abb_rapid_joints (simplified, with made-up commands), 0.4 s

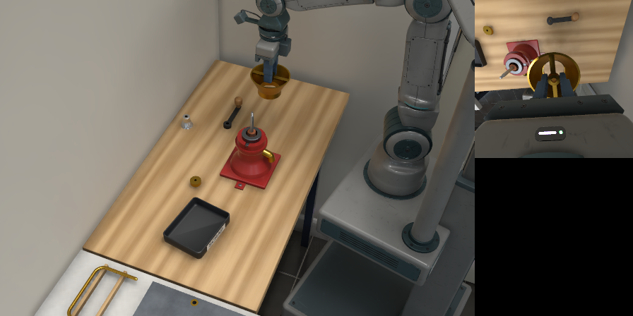R joints -24 -1 -14 114 0 68 -2, 422 66 227, 0 0 -100, 22 -98 0, 23. Torso joints 418. Camera -199 1104 1194, 39 -56 -73, -82 -57 0
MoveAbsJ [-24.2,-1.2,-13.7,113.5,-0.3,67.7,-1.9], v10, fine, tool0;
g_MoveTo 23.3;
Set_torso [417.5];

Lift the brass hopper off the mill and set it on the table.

MoveAbsJ [-20.6,5.3,-16.0,122.9,1.6,52.0,-8.9], v300, fine, tool0;
g_MoveTo 0.0;
